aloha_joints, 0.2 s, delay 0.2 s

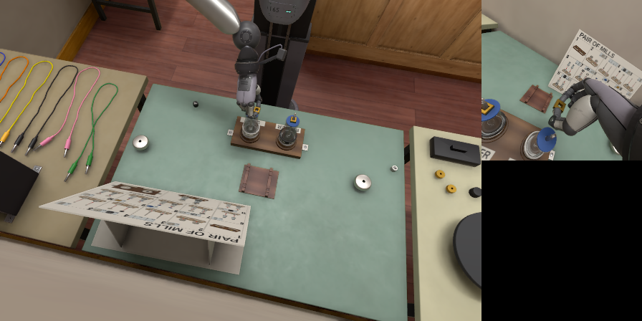R joints 129 37 51 124 63 48 -66, 481 -8 215, 5 33 -94, 99 -14 1, 7, tips 15 25 91, 15 50 92, 5 37 55, -8 31 50. Torso joints 808. Base. Camera 938 32 897, -40 -7 -91, -21 98 2
[2.249, 0.646, 0.898, 2.165, 1.099, 0.845, -1.157, 0.08, 0.015, 0.025, 0.091, 0.015, 0.050, 0.092, 0.005, 0.037, 0.055, -0.008, 0.031, 0.050, 0.808, 0.000, 0.000, 0.000]

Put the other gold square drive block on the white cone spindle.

[2.285, 0.778, 0.836, 2.300, 1.036, 0.770, -1.258, 0.00, 0.015, 0.028, 0.089, 0.016, 0.045, 0.090, 0.005, 0.038, 0.055, -0.008, 0.031, 0.050, 0.808, 0.000, 0.000, 0.000]
